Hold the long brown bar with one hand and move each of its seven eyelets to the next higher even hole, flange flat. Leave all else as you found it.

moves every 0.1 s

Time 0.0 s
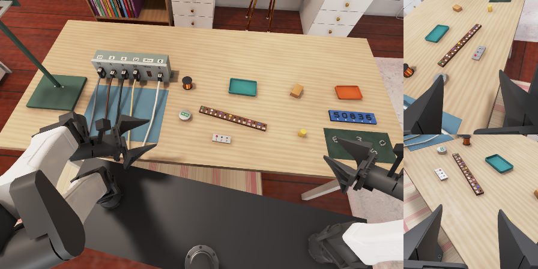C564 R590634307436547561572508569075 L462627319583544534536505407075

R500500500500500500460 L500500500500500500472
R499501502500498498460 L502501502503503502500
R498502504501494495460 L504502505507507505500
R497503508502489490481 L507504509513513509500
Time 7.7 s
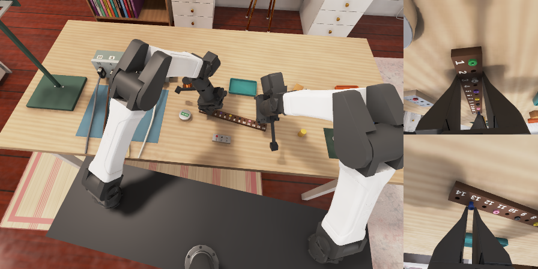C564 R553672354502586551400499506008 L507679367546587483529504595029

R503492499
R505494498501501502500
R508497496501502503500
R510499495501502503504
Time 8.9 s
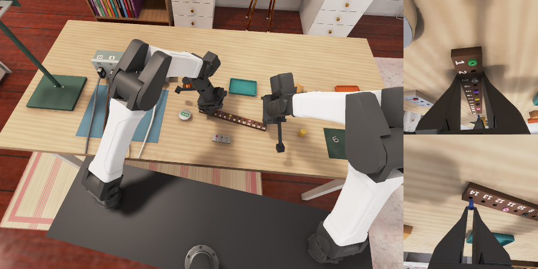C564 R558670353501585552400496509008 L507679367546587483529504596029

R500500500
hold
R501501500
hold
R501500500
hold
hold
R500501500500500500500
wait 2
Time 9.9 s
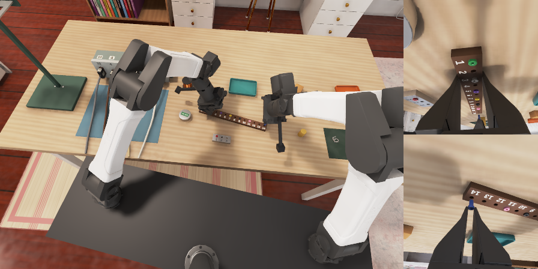C564 R558670353501585552400496509008 L507679367546587483529504596029

R500503499
R500506499
R500507499
R500506500
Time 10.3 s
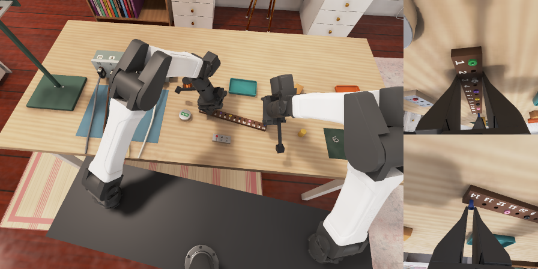C564 R558672353501585553400496509008 L507679367546587483529504596029

hold
hold
hold
R499503499
R499505500
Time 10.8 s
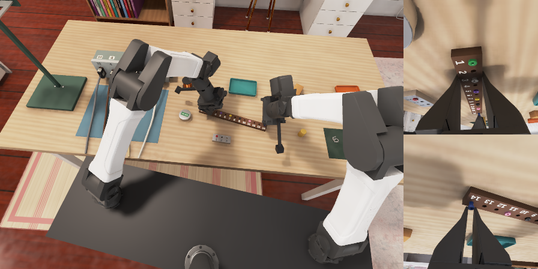C564 R558673353501585553400496509008 L507679367546587483529504596029

R500505500
R500505499500500500513
hold
hold
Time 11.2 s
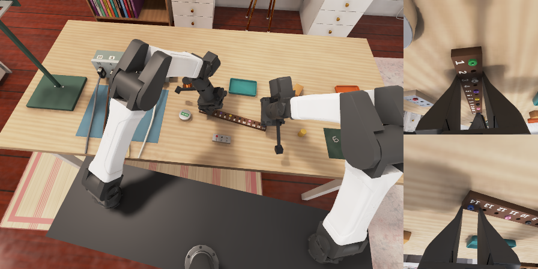C564 R558674353501585553400496509021 L507679367546587483529504596029

hold
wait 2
R496495501500499500500
R491489504500498500500
R481490509500497500500
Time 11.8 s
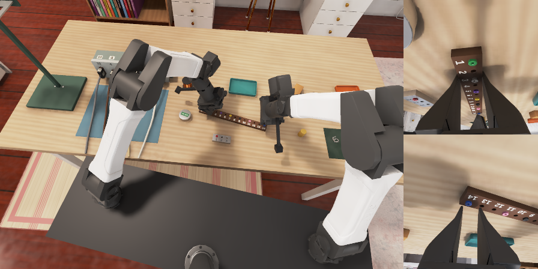C564 R557673353501585552400496508021 L507679367546587483529504596029

R471495512500497500500
R469501511500497499500
R473504508500497499500
R482507504
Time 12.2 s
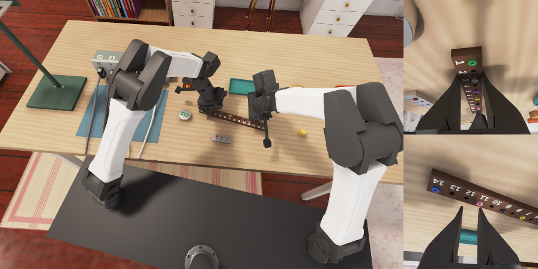C564 R545672357499585553400496503021 L507679367546587483529504596029

R490508501500498500500
R496506500
hold
hold
hold
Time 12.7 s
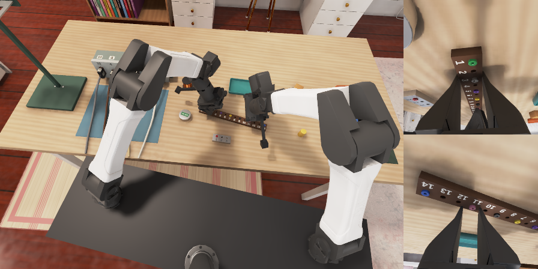C564 R544674357498585553400496502021 L507679367546587483529504596029

R500501500500500500486
hold
hold
hold
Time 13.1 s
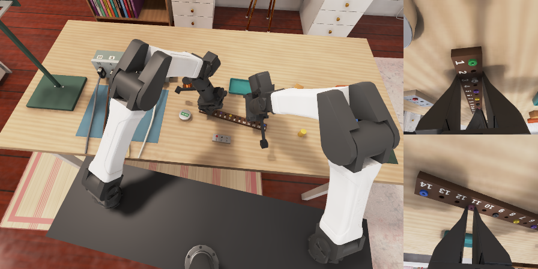C564 R543674357498585553400496502008 L507679367546587483529504596029

R500499500
R500496500500500499497
R500494500500500498500
R500492499499500497500
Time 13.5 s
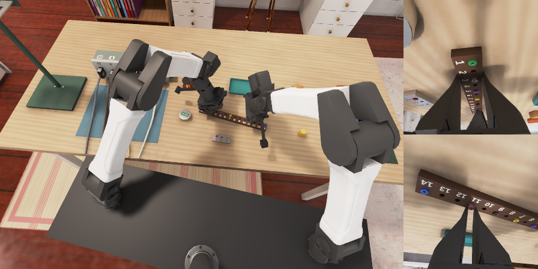C564 R543673358498585553400497502008 L507679367546587483529504596029

R501491499499501497500
R502492499
R505494498500501500500
R507496497501501503500
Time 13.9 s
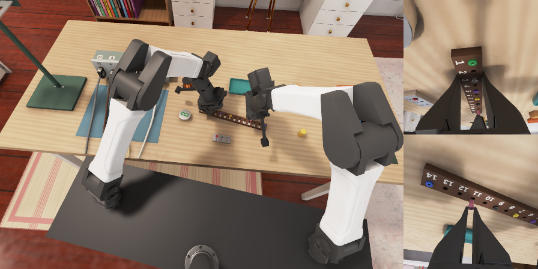C564 R544670357500585552400498503008 L507679367546587483529504596029

R509498495501502503500
R510499495
R509500496
R507501499
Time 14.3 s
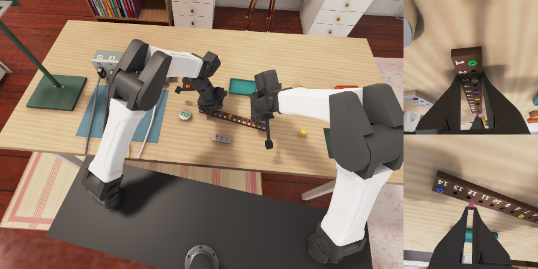C564 R548670355499585553400496505008 L507679367546587483529504596029

hold
R502500501
hold
R500500500
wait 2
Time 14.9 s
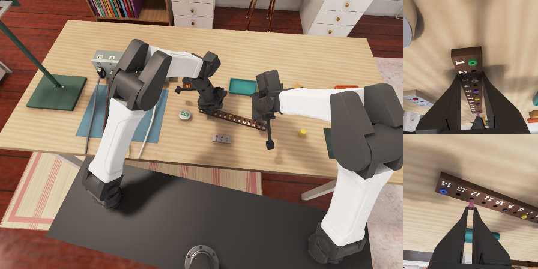C564 R548670355499585553400496505008 L507679367546587483529504596029

R500502501
R499505501
R499507500
R500507500
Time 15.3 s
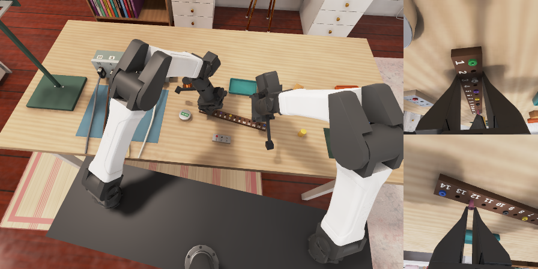C564 R548672356499585553400496505008 L507679367546587483529504596029

R500505500
hold
hold
hold
R500504499
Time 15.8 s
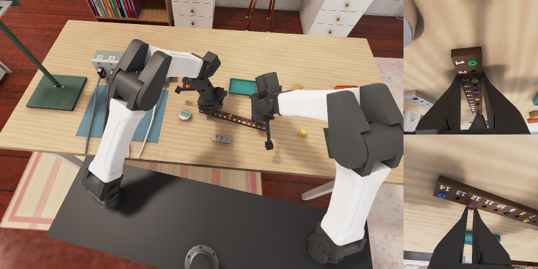C564 R548673356499585553400496505008 L507679367546587483529504596029

R499505499
R499506498
R500505498500500500513
R500504498
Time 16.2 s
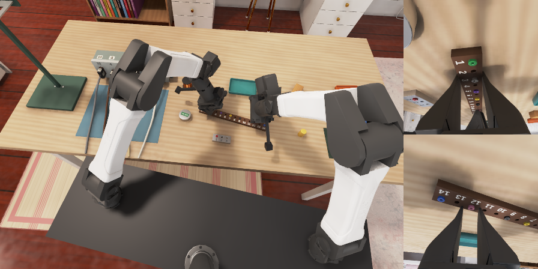C564 R548674356499584554400496505020 L507679367546587483529504596029

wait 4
R497496500500501500500
R492490503500502500500
R481489507500504500500
R471494511500505501500
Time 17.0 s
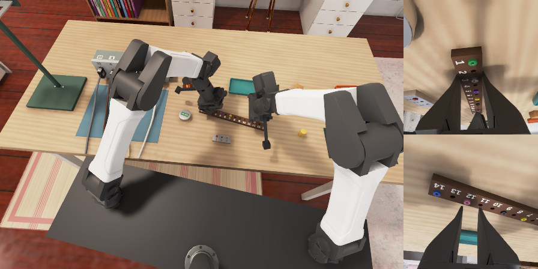C564 R545672357501584554400496507021 L507679367546587483529504596029

R469501511500506501500
R474505509499506500500
R481508506499504500500
R489509503500502500500
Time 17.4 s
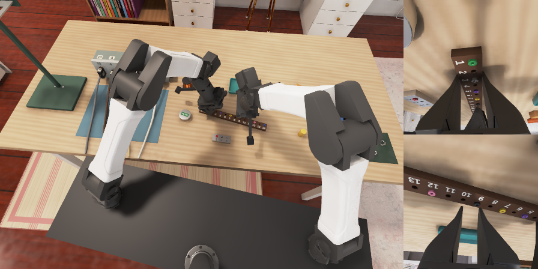C564 R535672361504585553401495514021 L507679367546587483529504596029

R495507500
hold
hold
R500502501500501500487
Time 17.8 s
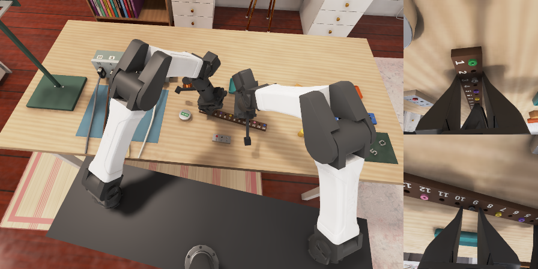C564 R534674360504585553401496514021 L507679367546587483529504596029

hold
R501502500500500500500
R501501500500500500497
hold
